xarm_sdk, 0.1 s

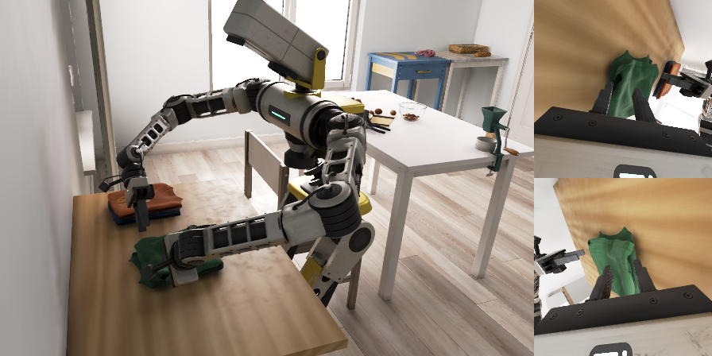R 485 -76 72, 4 72 -70, 6 -70 -71, 37. L 481 151 70, 7 -72 -69, -2 -70 72, 35. Base. Camera 713 1041 710, -44 -80 -41, -88 47 3
right.set_servo_cartesian([484.6, -75.6, 71.8, -134.4, -4.3, 0.8])
right.set_gripper_position(289)
left.set_servo_cartesian([481.0, 151.2, 69.9, 134.0, -3.7, 2.2])
left.set_gripper_position(273)
base.move(0.0, 0.0, 0.0)

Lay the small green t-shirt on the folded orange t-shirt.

right.set_servo_cartesian([488.8, -71.3, 76.9, -142.4, -4.5, 3.4])
right.set_gripper_position(327)
left.set_servo_cartesian([485.2, 146.0, 74.0, 142.0, -3.4, 0.7])
left.set_gripper_position(312)
